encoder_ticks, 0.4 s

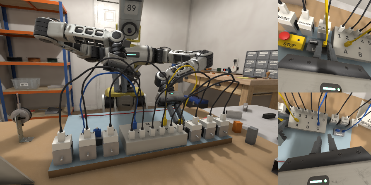R joints 108 35 -102 114 -110 76 55, 494 -104 180, 54 1 -84, 39 -89 24, 22. L joints 88 32 -110 111 -152 74 102, 535 113 65, 77 6 -64, 8 -100 0, 18. Torso joints 311. Base. Camera 1002 -168 285, -94 25 -22, 24 97 3
3279,2448,886,3340,801,2914,2671,22,3046,2415,799,3309,314,2894,3204,18,311,0,0,2048

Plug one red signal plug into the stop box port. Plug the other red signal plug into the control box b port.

3282,2457,882,3345,828,2924,2630,22,3080,2432,796,3390,343,2945,3205,18,312,0,0,2048
